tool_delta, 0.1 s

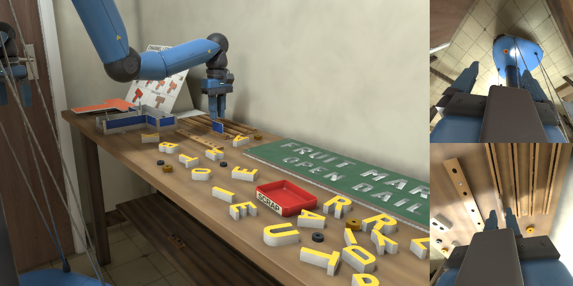R 5 293 1171, 0 100 0, 81 0 58, 21. L -680 254 1216, 0 100 0, 95 0 -33, 94. Base. Camera 360, 0 32 95, 100 1 0

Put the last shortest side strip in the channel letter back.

R500500505500500500500 L500500500 B500500500
